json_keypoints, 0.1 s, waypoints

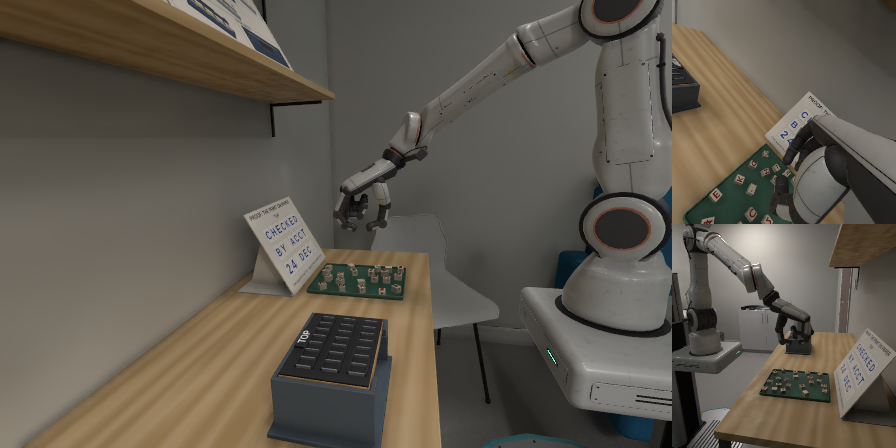R 560 -150 153, 4 2 -100, 96 28 5, 9, tips 24 45 154, 25 88 156, 9 62 105, -14 57 93, -30 55 84. Base. Camera 418 679 379, 24 -94 -24, -97 -24 -3
{"arm": {"points": [555.1, -152.2, 272.9, 546.5, -154.4, 152.3, 573.9, -146.4, 153.6], "thumb": [24.4, 45.0, 154.2], "index": [25.3, 88.1, 156.0], "middle": [8.7, 61.7, 104.6], "ring": [-14.0, 57.1, 93.4], "little": [-30.4, 55.5, 84.4]}, "base": [0.0, 0.0, 0.000]}

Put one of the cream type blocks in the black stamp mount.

{"arm": {"points": [561.0, -147.4, 204.9, 553.0, -149.5, 84.3, 581.4, -141.6, 85.9], "thumb": [24.4, 45.0, 153.7], "index": [25.2, 88.6, 156.1], "middle": [8.6, 62.2, 105.8], "ring": [-14.0, 57.2, 94.1], "little": [-30.2, 55.5, 84.6]}, "base": [0.7, 0.6, -0.001]}
